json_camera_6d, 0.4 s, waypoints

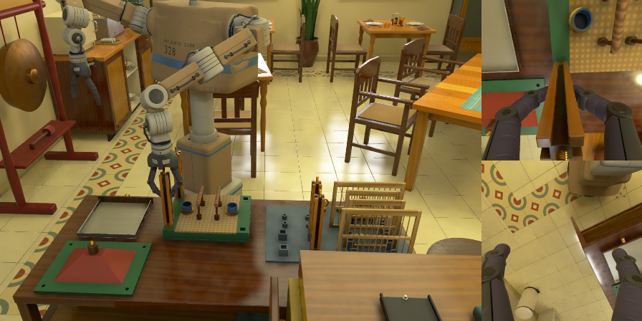R -607 -244 1599, 1 88 47, 84 25 -48, 126, tips 0 -74 146, 0 74 147. L -232 101 1274, 1 89 46, 100 2 -6, 18, tips 0 17 145, 0 -17 146. Base. Camera 854, -1 -88 -47
{"right": {"position": [-0.607, -0.244, 1.599], "rotation": [0.546, -0.399, 0.736, 0.838, 0.252, -0.484], "gripper": 0.126, "thumb": [0.000, -0.074, 0.146], "index": [0.000, 0.074, 0.147]}, "left": {"position": [-0.232, 0.101, 1.274], "rotation": [0.059, -0.460, 0.886, 0.998, 0.020, -0.056], "gripper": 0.018, "thumb": [0.000, 0.017, 0.145], "index": [0.000, -0.017, 0.146]}, "base": [0.000, 0.000, 0.000]}

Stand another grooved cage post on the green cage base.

{"right": {"position": [-0.607, -0.243, 1.598], "rotation": [0.546, -0.400, 0.736, 0.838, 0.253, -0.484], "gripper": 0.126, "thumb": [0.000, -0.074, 0.146], "index": [0.000, 0.074, 0.147]}, "left": {"position": [-0.230, 0.120, 1.286], "rotation": [0.060, -0.466, 0.883, 0.998, 0.017, -0.059], "gripper": 0.003, "thumb": [0.000, 0.008, 0.142], "index": [0.000, -0.003, 0.141]}, "base": [0.000, 0.000, 0.000]}
